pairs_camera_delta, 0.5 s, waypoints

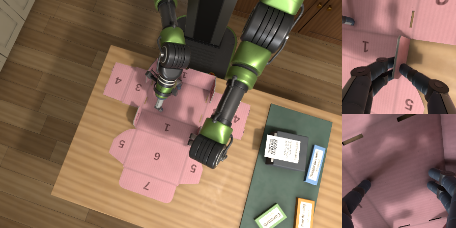R -9 -65 943, 8 23 97, 55 -82 15, 93, tips 0 -56 146, 12 55 146, -12 54 147. L 92 93 874, -29 -10 95, 90 30 31, 0, tips 0 8 145, 12 -8 146, -12 -7 147. Base. Camera 933, 0 -19 -98

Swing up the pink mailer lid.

R: position x=+1 y=+0 z=+13 rotation rx=-0.3 ry=+0.3 rz=+0.4 grip=-4 thumb thumb_x=+0 thumb_y=+1 thumb_z=+0 index index_x=+0 index_y=-4 index_z=+2 middle middle_x=+0 middle_y=+0 middle_z=+0 | L: position x=+9 y=-31 z=-11 rotation rx=+1.6 ry=+0.5 rz=-0.1 thumb thumb_x=+0 thumb_y=-12 thumb_z=-5 index index_x=+0 index_y=+8 index_z=-3 middle middle_x=+0 middle_y=+12 middle_z=-5 | base forward=+0 left=+0 turn_left=+0.0
